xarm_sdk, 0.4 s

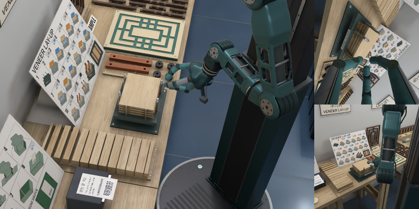R 174 -209 165, 56 -62 -55, 37 -41 83, 19, tips 0 -18 152, 15 8 152, -15 9 153. Base. Camera 1066 694 1487, -45 -48 -75, -78 62 7
arm.set_servo_cartesian([173.9, -209.5, 164.7, 123.6, 0.1, 42.0])
arm.set_gripper_position(107)
arm.move_thumb(0.0, -18.4, 152.5)
arm.move_index(14.7, 8.5, 152.3)
arm.move_middle(-15.1, 8.7, 152.6)
base.move(0.0, 0.0, 0.0)

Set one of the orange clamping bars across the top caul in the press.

arm.set_servo_cartesian([174.7, -210.0, 173.6, 124.1, -0.2, 42.0])
arm.set_gripper_position(108)
arm.move_thumb(0.0, -18.7, 152.0)
arm.move_index(14.3, 8.4, 152.3)
arm.move_middle(-15.5, 8.5, 152.9)
base.move(0.1, 0.0, 0.0)
